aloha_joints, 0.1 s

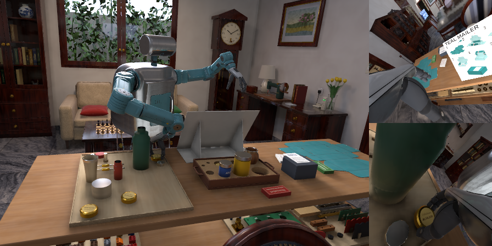R joints 88 52 -105 105 108 -91 -128, 335 -279 853, 0 0 -100, -100 2 0, 56, tips 16 10 125, 24 81 126, 6 81 125. L joints 100 76 -62 113 86 -85 27, 468 360 1151, 0 0 -100, -99 17 0, 96, tips 15 12 123, 23 -106 124, 6 -106 125. Torso joints 296. Base. Camera 1103 -1250 1391, -51 81 -28, 84 55 6
[1.744, 1.334, -1.080, 1.973, 1.494, -1.478, 0.466, 1.00, 0.015, 0.012, 0.123, 0.023, -0.106, 0.124, 0.006, -0.106, 0.125, 1.534, 0.915, -1.840, 1.828, 1.882, -1.596, -2.241, 0.58, 0.016, 0.010, 0.125, 0.024, 0.081, 0.126, 0.006, 0.081, 0.125, 0.296, 0.000, 0.000, 0.000]

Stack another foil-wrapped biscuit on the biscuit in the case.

[1.744, 1.334, -1.080, 1.973, 1.494, -1.478, 0.466, 1.00, 0.015, 0.012, 0.123, 0.023, -0.106, 0.124, 0.006, -0.106, 0.125, 1.534, 0.915, -1.841, 1.828, 1.882, -1.596, -2.241, 0.56, 0.016, 0.012, 0.125, 0.024, 0.081, 0.125, 0.006, 0.080, 0.125, 0.296, 0.000, 0.000, 0.000]
